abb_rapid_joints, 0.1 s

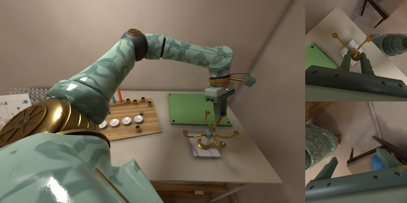R joints -2 8 25 113 139 139 72, 304 -399 771, 0 0 -100, 58 -82 0, 110. L joints 112 36 -110 87 147 -77 144, 520 120 1058, -7 -43 -90, -99 15 1, 25. Torso joints 345. Base. Head 50 41. Camera 117 65 1389, 48 58 -66, 77 -64 0
T_ROB_R: MoveAbsJ [-2.3,8.0,24.8,113.4,138.6,138.6,71.7], vmax, fine, tool0;
T_ROB_R: g_MoveTo 110.0;
T_ROB_L: MoveAbsJ [112.2,36.0,-110.0,87.2,147.2,-76.7,144.2], vmax, fine, tool0;
T_ROB_L: g_MoveTo 25.3;
Set_torso [344.6];
Set_base [0.0,0.0,0.0];
Set_head [50.1,41.1];

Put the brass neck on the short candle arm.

T_ROB_R: MoveAbsJ [-2.3,8.0,24.8,113.5,138.6,138.6,71.7], vmax, fine, tool0;
T_ROB_L: MoveAbsJ [111.4,36.2,-110.1,87.5,146.1,-75.8,143.8], vmax, fine, tool0;
T_ROB_L: g_MoveTo 18.7;
Set_base [0.1,0.0,0.0];
